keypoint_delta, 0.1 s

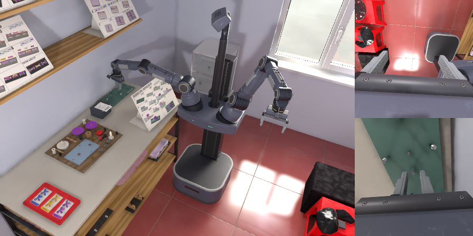R -446 1377 2034, 0 100 0, -80 0 60, 26. L 574 1033 1188, 0 100 0, -89 0 46, 110. Base. Camera 1441, 3 64 77, 100 -4 0

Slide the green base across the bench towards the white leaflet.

R500523500499501500499501500 L500500500500500500500500500 B500500500
